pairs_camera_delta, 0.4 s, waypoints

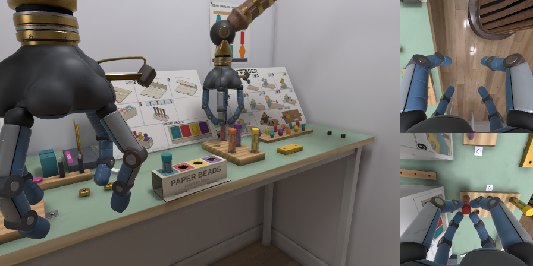R 80 -47 899, 3 97 25, -19 25 -95, 29, tips 0 -24 179, 25 0 179, 0 24 179, -24 0 179. L -159 78 327, 2 97 25, 98 3 -18, 99, tips 0 60 179, 60 0 178, 0 -60 179, -60 0 179. Base. Camera 283, -2 -97 -25

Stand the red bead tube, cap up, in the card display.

R: position x=+0 y=+3 z=+0 rotation rx=+0.2 ry=+0.0 rz=+0.1 grip=-26 thumb thumb_x=+0 thumb_y=+24 thumb_z=-13 index index_x=-33 index_y=+0 index_z=-20 middle middle_x=+0 middle_y=-34 middle_z=-21 ring ring_x=+34 ring_y=+0 ring_z=-21 | L: position x=+0 y=+0 z=+0 thumb thumb_x=+0 thumb_y=+0 thumb_z=+0 index index_x=+0 index_y=-1 index_z=+0 middle middle_x=+0 middle_y=+0 middle_z=+0 ring ring_x=+0 ring_y=+0 ring_z=+0 | base forward=+0 left=+0 turn_left=+0.0
